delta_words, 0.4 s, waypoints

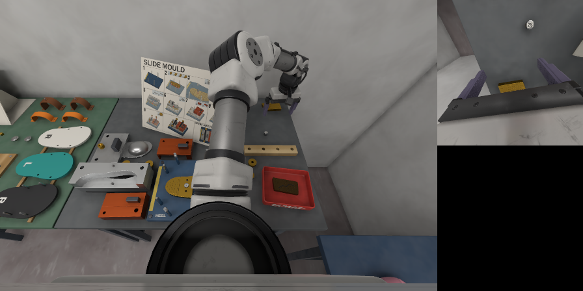R 267 554 581, 0 100 1, -100 0 -9, 110. Base. Head 0 54. Camera 609, 0 81 58, 100 0 0

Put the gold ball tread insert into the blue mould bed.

R up 1 near 1 tipaway 0 B561485499 E499500
